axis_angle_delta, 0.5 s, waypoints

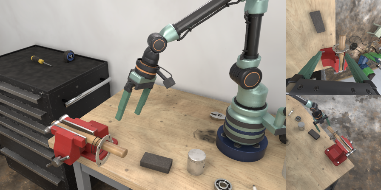R 413 -16 202, 36 -1 -93, 76 59 28, 80. Camera 517 614 618, -20 -85 -48, -97 23 -1

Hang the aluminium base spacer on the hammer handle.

done
